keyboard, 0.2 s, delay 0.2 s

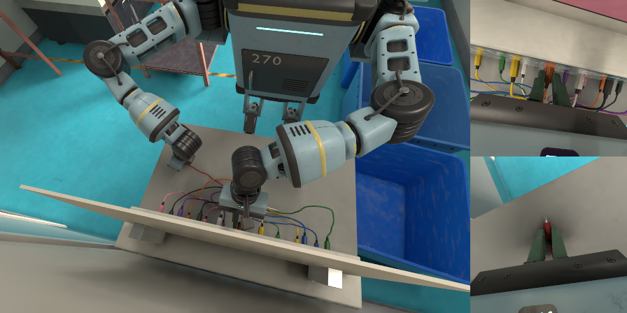R -249 750 350, -40 90 18, 39 -1 92, 13. L -6 601 86, -10 90 -42, -98 0 22, 15. Base. Camera 765, -3 90 44, 100 3 0

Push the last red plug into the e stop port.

R> d12 r19 w9 q2 x13 L> d9 r19 w18 z16
